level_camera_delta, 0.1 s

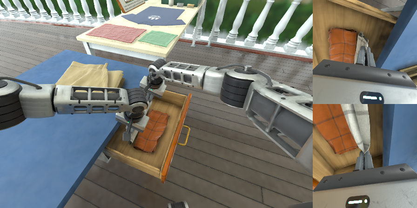R -37 489 475, -21 96 16, -91 -25 33, 4. L -110 491 294, -24 97 9, -91 -26 34, 4. Base. Head -8 48. Camera 1264, 0 74 67, 100 0 0

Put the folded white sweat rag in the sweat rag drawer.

R505507498500500500496 L505506498500500500496 B500500500
